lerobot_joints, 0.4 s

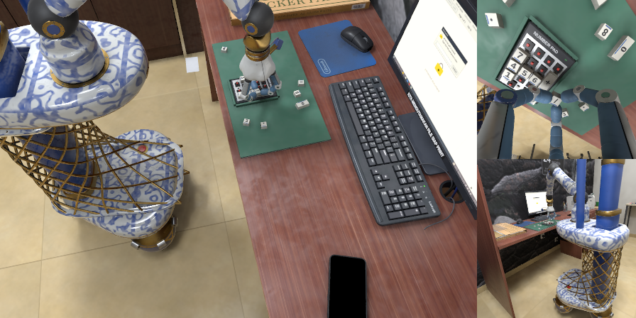R joints -10 44 -27 98 26 44 43, 539 -79 803, -1 0 -100, 31 -95 0, 16, tips 0 -16 132, 14 8 133, -14 8 133. Torso joints 484. Base. Camera 484 -822 1672, -1 52 -85, 100 -5 -4
{"j1.pos": -10.3, "j2.pos": 44.0, "j3.pos": -26.7, "j4.pos": 98.3, "j5.pos": 26.1, "j6.pos": 44.3, "j7.pos": 42.9, "grip.pos": 11, "thumb_x.pos": 0.0, "thumb_y.pos": -15.7, "thumb_z.pos": 132.1, "index_x.pos": 14.2, "index_y.pos": 7.9, "index_z.pos": 132.6, "middle_x.pos": -13.7, "middle_y.pos": 7.6, "middle_z.pos": 132.8, "t1.pos": 484.4, "forward.pos": 0.0, "left.pos": 0.0, "turn_left.pos": 0.0}

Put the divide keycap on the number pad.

{"j1.pos": -17.8, "j2.pos": 46.8, "j3.pos": -28.2, "j4.pos": 94.4, "j5.pos": 28.4, "j6.pos": 46.2, "j7.pos": 58.0, "grip.pos": 1, "thumb_x.pos": 0.0, "thumb_y.pos": -11.4, "thumb_z.pos": 129.7, "index_x.pos": 7.0, "index_y.pos": 4.1, "index_z.pos": 128.1, "middle_x.pos": -6.4, "middle_y.pos": 3.8, "middle_z.pos": 127.9, "t1.pos": 484.4, "forward.pos": 0.1, "left.pos": 0.0, "turn_left.pos": 0.0}
